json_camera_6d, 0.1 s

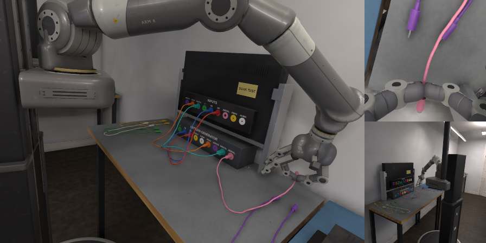R 375 189 658, -10 83 55, -84 -36 40, 0, tips 0 -12 159, 30 94 177, 0 6 162, -30 94 177. Base. Camera 391, 11 -95 -28
{"arm": {"position": [0.375, 0.189, 0.658], "rotation": [-0.526, 0.425, -0.736, -0.845, -0.361, 0.396], "gripper": 0.000, "thumb": [0.000, -0.012, 0.159], "index": [0.030, 0.094, 0.177], "middle": [0.000, 0.006, 0.162], "ring": [-0.030, 0.094, 0.177]}, "base": [0.000, 0.000, 0.000]}

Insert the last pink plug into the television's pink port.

{"arm": {"position": [0.348, 0.159, 0.645], "rotation": [-0.542, 0.427, -0.723, -0.835, -0.372, 0.406], "gripper": 0.000, "thumb": [0.000, 0.001, 0.151], "index": [0.030, 0.095, 0.176], "middle": [0.000, -0.015, 0.148], "ring": [-0.030, 0.095, 0.176]}, "base": [0.000, 0.000, 0.000]}
